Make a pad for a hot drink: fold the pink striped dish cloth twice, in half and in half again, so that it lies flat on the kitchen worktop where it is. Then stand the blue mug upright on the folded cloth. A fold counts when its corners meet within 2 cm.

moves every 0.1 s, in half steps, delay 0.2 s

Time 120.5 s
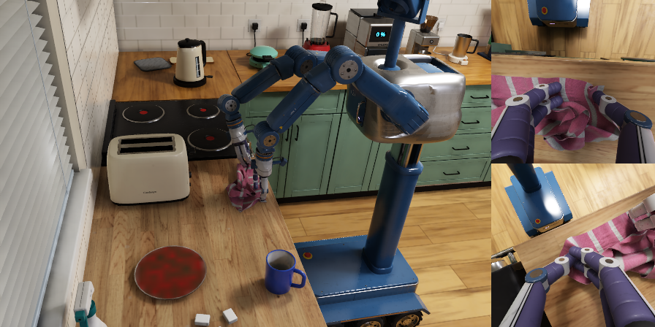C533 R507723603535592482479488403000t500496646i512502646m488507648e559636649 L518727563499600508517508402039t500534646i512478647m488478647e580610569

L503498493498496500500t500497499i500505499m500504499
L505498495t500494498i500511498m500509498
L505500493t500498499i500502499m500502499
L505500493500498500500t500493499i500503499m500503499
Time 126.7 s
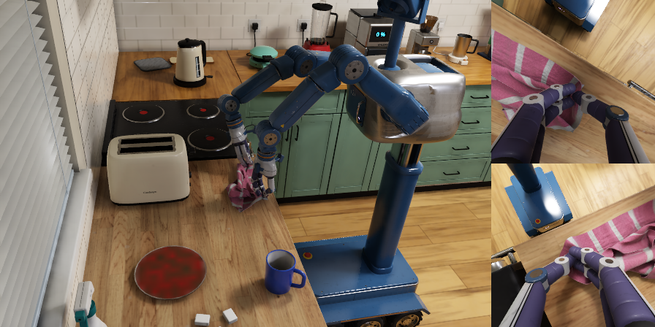C533 R507723603535592482479488403000t500496646i512502646m488507648e559636649 L520723554500600500562500421000t500507643i512496645m488495645e583608565

R525464511e480518510 L504456499e473496497
R527454511e480510510 L504444501e477488499
R529454510e480512510 L504444501e477488499
R529460510e478516511 L504450501e475492499
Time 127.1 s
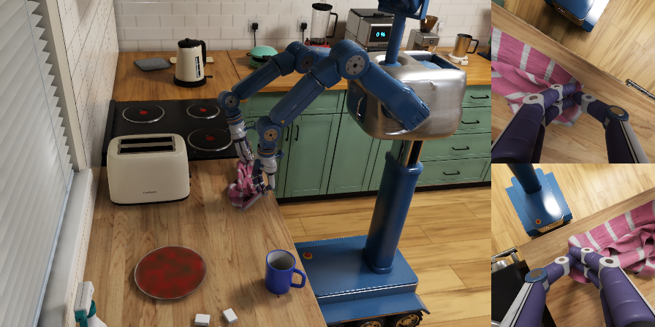C533 R507718603534592481479488403000t500496646i512502646m488507648e559631649 L520718553500600500562500421000t500507643i512496645m488495645e583603565

R527466511e476520511 L504454499e473494497
R527470513503500493500e476522511 L504456499500498500500e471494498
R529472512e476522511 L504458501e471496498
R529478512e474528512 L504468501e467502497
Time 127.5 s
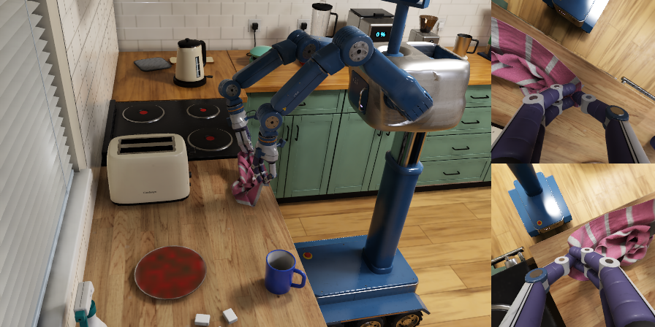C533 R508708603534592481479488403000t500496646i512502646m488507648e559621649 L520708554500600500562500421000t500507643i512496645m488495645e583593565

R529490510 L504480501e467516497
hold
hold
hold
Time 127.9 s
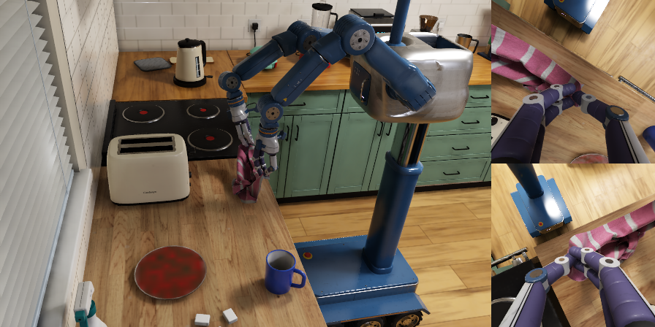C533 R508701604535592482479488403000t500496646i512502646m488507648e559613649 L520701554500600500562500422000t500507643i512496645m488495645e583585565

hold
hold
hold
R529510512
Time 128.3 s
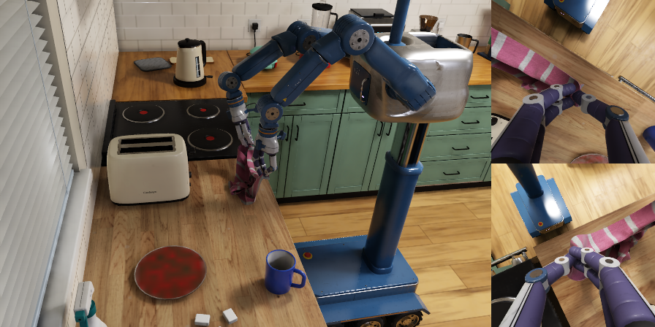C533 R507702603535592482479488403000t500496646i512502646m488507648e559614649 L520702554500600500562500422000t500507643i512496645m488495645e583585565

L504498499
hold
hold
hold
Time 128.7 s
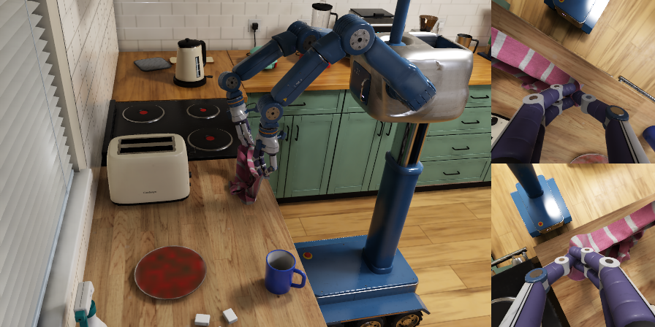C533 R508701603534592482479488403000t500496646i512502646m488507648e559614649 L520701554500600500562500422000t500507643i512496645m488495645e583585565

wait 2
R528498515495506495500 L504488501500498500500
R524486516487512495500 L504480501502496500500
R519476514481516496500 L507472503504492499500
R517468513477520497500 L507466505506488499500
R517450515478524494500 L507446505508484498500
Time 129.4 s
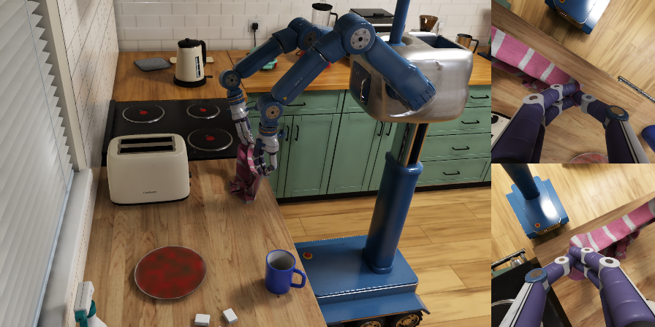C533 R508699604534590474473482405000t500496646i512502646m488507648e560607651 L520699554500600501564501423000t500507643i512496645m488495645e584584565

R520432518484524493500 L507430505510482498500
R522420520489524494500 L511420506512480498500
R524412518489526494500 L514414509514478497500
R526412515492524491500 L518412509511478496500
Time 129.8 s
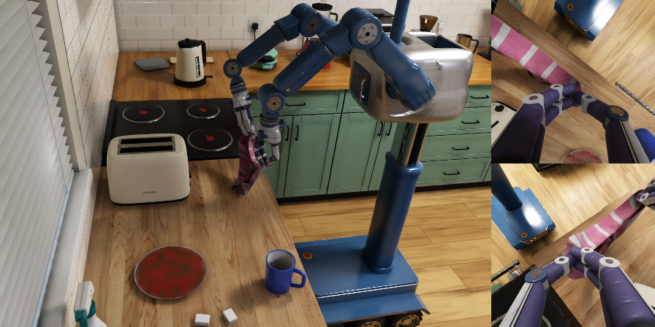C533 R509690607531585458459472413000t500496646i512502646m488507648e562598655 L520690555501600506571504430000t500507643i512496645m488495645e588580564

R528418515498520490500 L522414508509480494500
R529420512502518487500 L524416507507482493500
R531424510503516487500 L526420507507484493500
R528434508502512489500 L524430505507488494500
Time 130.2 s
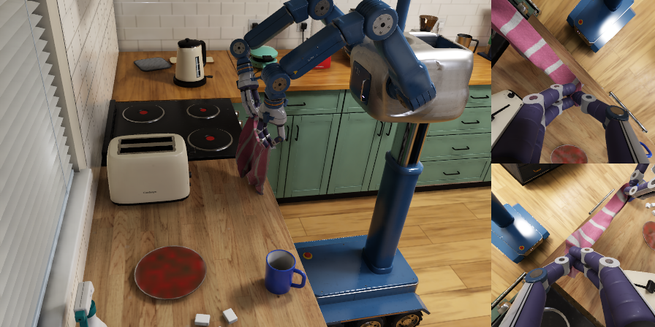C533 R513673610527582449443471423000t500496646i512502646m488507648e571584659 L523672557502599514581507442000t500507643i512496645m488495645e596573562

R524448507502510491500 L521444504505490495500
R517470503 L515470501
L506488501
hold
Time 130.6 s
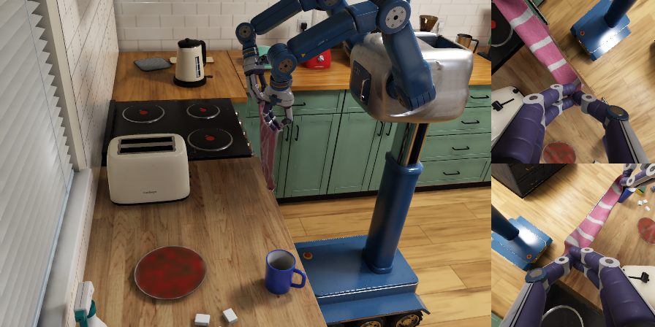C533 R517660612527581448433477429000t500497646i512502646m488507648e578576661 L527658558504598519586506450000t500507643i512496645m488495645e604568562

hold
hold
hold
L508498500
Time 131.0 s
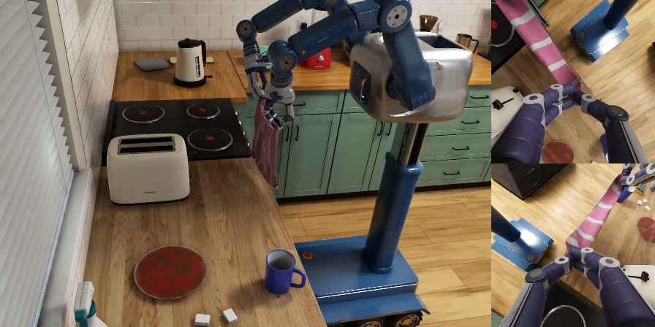C533 R517659612528581448433478429000t500497646i512502646m488507648e578575661 L527657558505598519587505451000t500507643i512496645m488495645e604567562

R508496500
hold
hold
R508498498
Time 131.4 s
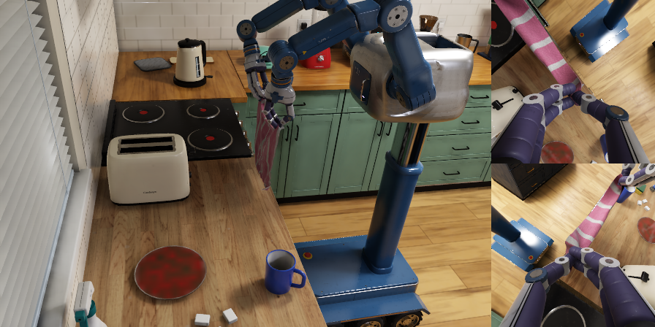C533 R518658612528581448433478429000t500497646i512502646m488507648e579575661 L528657558505598519587505451000t500507643i512496645m488495645e604567562

hold
hold
hold
hold
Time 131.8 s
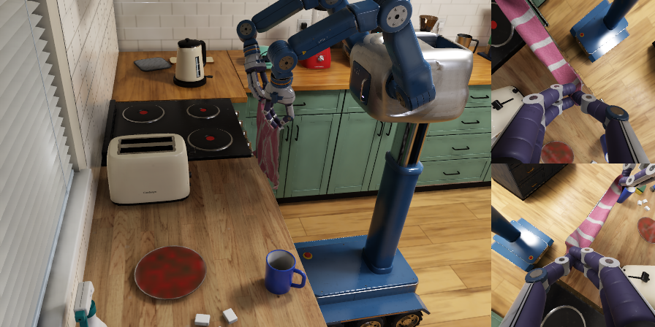C533 R518658612528581448433478429000t500497646i512502646m488507648e579575661 L527657558505598519587505451000t500507643i512496645m488495645e604567562

hold
hold
hold
hold
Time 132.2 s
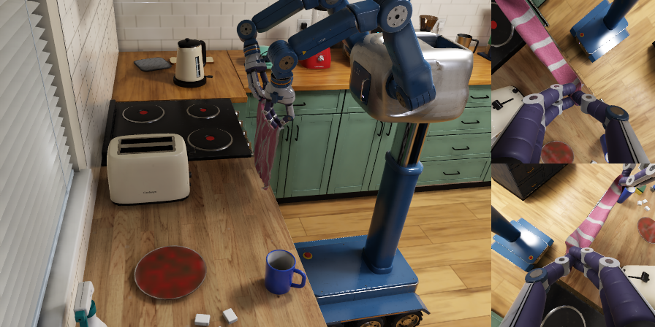C533 R518658612528581448433478429000t500497646i512502646m488507648e579575661 L528657558505598519587505451000t500507643i512496645m488495645e604567562

hold
hold
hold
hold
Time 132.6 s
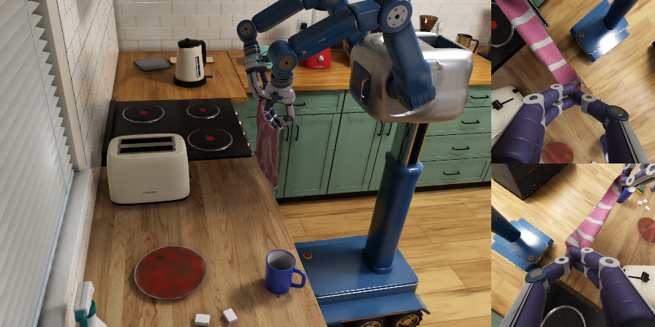C533 R518658612528581448433478429000t500497646i512502646m488507648e579575661 L528657558505598519587505451000t500507643i512496645m488495645e604567562

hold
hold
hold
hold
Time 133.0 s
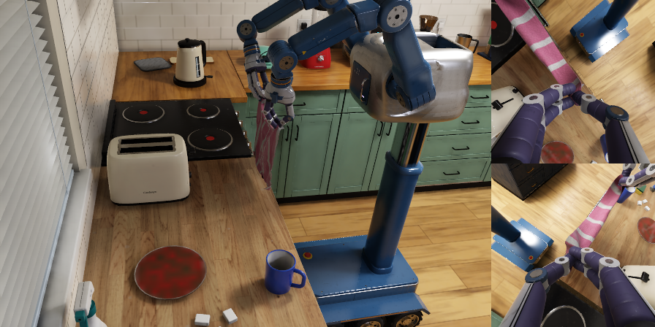C533 R518658612528581448433478429000t500497646i512502646m488507648e579575661 L528657558505598519587505451000t500507643i512496645m488495645e604567562

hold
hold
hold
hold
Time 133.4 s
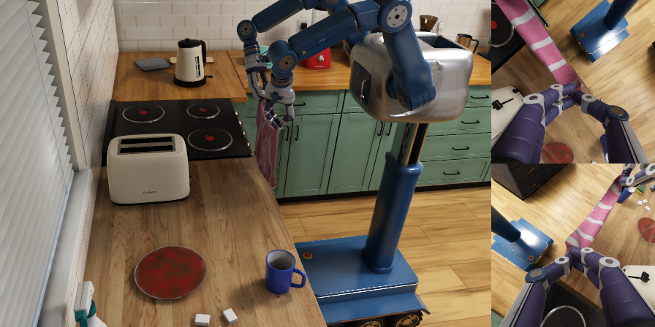C533 R518658612528581448433478429000t500497646i512502646m488507648e579575661 L528657558505598519587505451000t500507643i512496645m488495645e604567562

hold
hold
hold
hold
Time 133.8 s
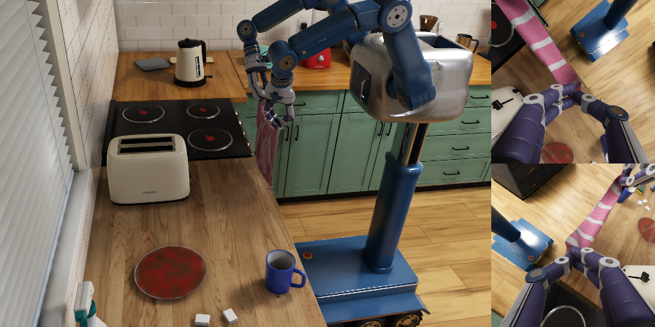C533 R518658612528581448433478429000t500497646i512502646m488507648e579575661 L528657558505598519587505451000t500507643i512496645m488495645e604567562

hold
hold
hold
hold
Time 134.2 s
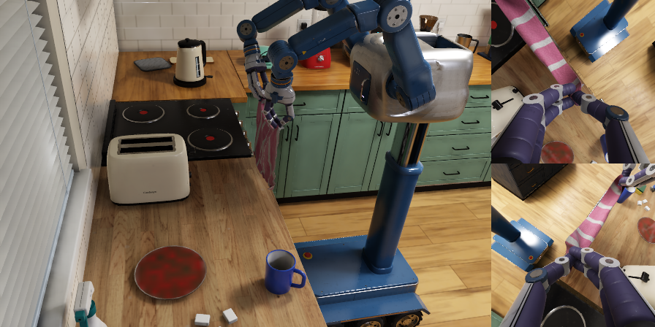C533 R518658612528581448433478429000t500497646i512502646m488507648e579575661 L528657558505598519587505451000t500507643i512496645m488495645e604567562

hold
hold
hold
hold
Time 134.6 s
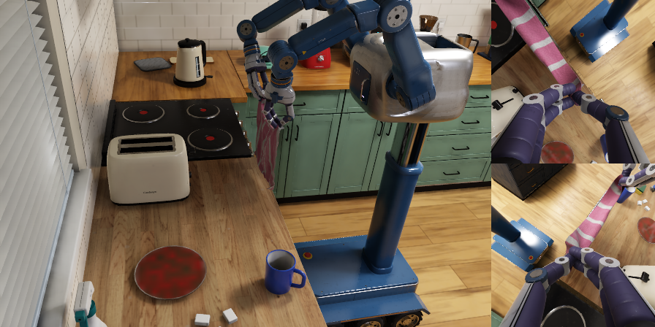C533 R518658612528581448433478429000t500497646i512502646m488507648e579575661 L528657558505598519587505451000t500507643i512496645m488495645e604567562

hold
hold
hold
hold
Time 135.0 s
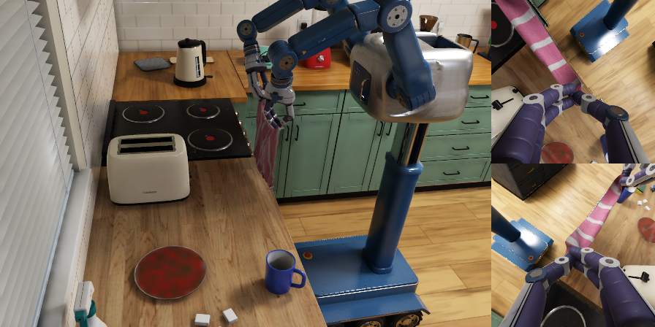C533 R518658612528581448433478429000t500497646i512502646m488507648e579575661 L528657558505598519587505451000t500507643i512496645m488495645e604567562

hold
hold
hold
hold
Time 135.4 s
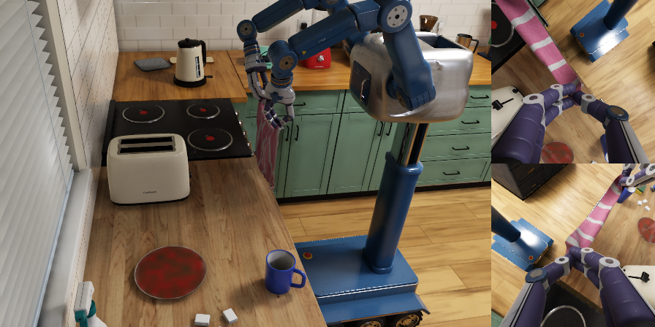C533 R518658612528581448433478429000t500497646i512502646m488507648e579575661 L528657558505598519587505451000t500507643i512496645m488495645e604567562

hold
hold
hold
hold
